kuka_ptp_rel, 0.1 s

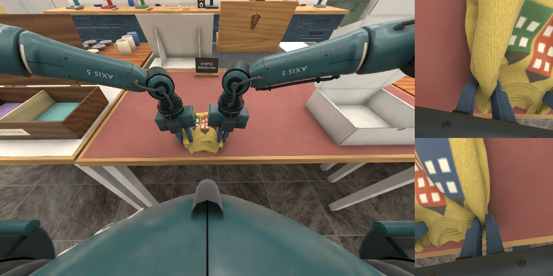R joints 112 23 -116 105 -72 64 -106, 418 -48 26, -1 10 -100, -1 -100 -10, 7. L joints 114 29 -122 108 -70 55 -112, 424 73 17, 1 -20 -98, 1 -98 20, 21. Torso joints 257. Base. Head 0 49. Camera 107 0 382, 66 0 -75, 0 -100 0

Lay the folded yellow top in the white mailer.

R: GRIP(6.9)
L: PTP_REL {A1 -0.14, A2 -0.15, A3 0.03, A4 -0.05, A5 -0.12, A6 -0.18, A7 0.12}
L: GRIP(17.4)
